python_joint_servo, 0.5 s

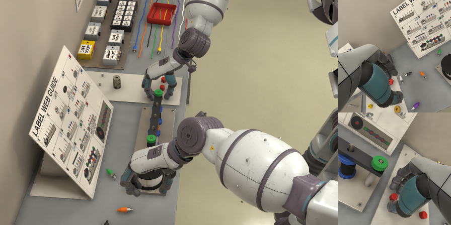R joints 99 52 -124 123 25 -60 99, 567 -187 886, -1 0 -100, 100 0 -1, 29, tips 22 33 153, 34 83 154, 9 82 155. L joints 85 89 -83 130 55 -57 52, 535 404 1075, 0 -1 -100, -100 -1 0, 44, tips 21 -26 153, 30 -90 155, 6 -90 154. Torso joints 551. Base. Camera 438 1240 2088, 5 -74 -67, -100 -8 2
right.servo_j([1.725, 0.915, -2.164, 2.149, 0.442, -1.046, 1.720])
right.gripper.move(0.029)
right.move_thumb(0.022, 0.033, 0.153)
right.move_index(0.034, 0.083, 0.154)
right.move_middle(0.009, 0.082, 0.155)
left.servo_j([1.482, 1.545, -1.455, 2.261, 0.965, -0.991, 0.909])
left.gripper.move(0.044)
left.move_thumb(0.021, -0.026, 0.153)
left.move_index(0.030, -0.090, 0.155)
left.move_middle(0.006, -0.090, 0.154)
torso.move(0.551)
base.move(0.000, 0.000, 0.000)

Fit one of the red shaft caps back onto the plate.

right.gripper.move(0.013)
right.move_thumb(0.022, 0.041, 0.153)
right.move_index(0.034, 0.075, 0.154)
right.move_middle(0.009, 0.071, 0.154)
left.move_thumb(0.022, -0.025, 0.153)
